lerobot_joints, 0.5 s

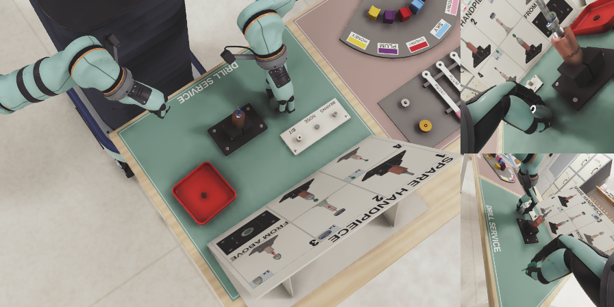R joints 24 33 -35 131 55 -99 56, 389 -86 77, 4 3 -100, 83 55 5, 2, tips 14 29 104, 14 49 105, 6 38 53. L joints 51 48 -65 108 48 -83 98, 496 144 16, 0 0 -100, -100 3 0, 20, tips 13 -20 105, 20 -53 106, 5 -53 106. Torso joints 258. Base. Camera 835 -232 1234, -24 18 -95, 58 82 1
{"right_j1.pos": 24.0, "right_j2.pos": 32.7, "right_j3.pos": -35.0, "right_j4.pos": 131.1, "right_j5.pos": 54.7, "right_j6.pos": -99.0, "right_j7.pos": 55.8, "right_grip.pos": 2, "right_thumb_x.pos": 13.9, "right_thumb_y.pos": 29.1, "right_thumb_z.pos": 103.9, "right_index_x.pos": 14.0, "right_index_y.pos": 48.8, "right_index_z.pos": 104.9, "right_middle_x.pos": 5.6, "right_middle_y.pos": 38.1, "right_middle_z.pos": 52.8, "left_j1.pos": 50.8, "left_j2.pos": 47.6, "left_j3.pos": -64.7, "left_j4.pos": 107.6, "left_j5.pos": 47.9, "left_j6.pos": -83.2, "left_j7.pos": 98.2, "left_grip.pos": 25, "left_thumb_x.pos": 12.7, "left_thumb_y.pos": -20.2, "left_thumb_z.pos": 104.7, "left_index_x.pos": 20.4, "left_index_y.pos": -53.4, "left_index_z.pos": 105.9, "left_middle_x.pos": 5.0, "left_middle_y.pos": -52.8, "left_middle_z.pos": 105.6, "t1.pos": 258.5, "forward.pos": 0.0, "left.pos": 0.0, "turn_left.pos": 0.0}

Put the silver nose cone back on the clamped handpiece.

{"right_j1.pos": 24.0, "right_j2.pos": 32.7, "right_j3.pos": -35.0, "right_j4.pos": 131.1, "right_j5.pos": 54.7, "right_j6.pos": -99.0, "right_j7.pos": 55.8, "right_grip.pos": 0, "right_thumb_x.pos": 13.9, "right_thumb_y.pos": 37.1, "right_thumb_z.pos": 101.9, "right_index_x.pos": 15.1, "right_index_y.pos": 40.4, "right_index_z.pos": 102.1, "right_middle_x.pos": 5.5, "right_middle_y.pos": 38.1, "right_middle_z.pos": 52.8, "left_j1.pos": 51.4, "left_j2.pos": 48.3, "left_j3.pos": -64.0, "left_j4.pos": 109.0, "left_j5.pos": 49.5, "left_j6.pos": -84.7, "left_j7.pos": 98.5, "left_grip.pos": 3, "left_thumb_x.pos": 13.8, "left_thumb_y.pos": -36.5, "left_thumb_z.pos": 100.2, "left_index_x.pos": 19.1, "left_index_y.pos": -44.8, "left_index_z.pos": 103.4, "left_middle_x.pos": 5.0, "left_middle_y.pos": -47.5, "left_middle_z.pos": 102.7, "t1.pos": 258.5, "forward.pos": 0.0, "left.pos": 0.0, "turn_left.pos": 0.0}
